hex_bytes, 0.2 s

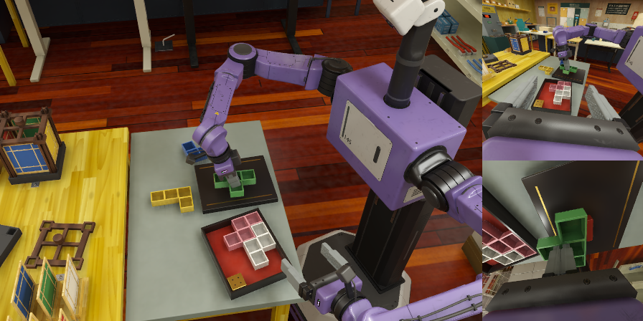R -21 1004 890, 31 95 5, -14 0 99, 4. L 138 836 520, -48 19 86, 88 12 46, 94. Base. Camera 1090, 0 72 70, 100 0 0

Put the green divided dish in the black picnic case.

7E757880C8FF819B0FFF3800800800800800800000800800800
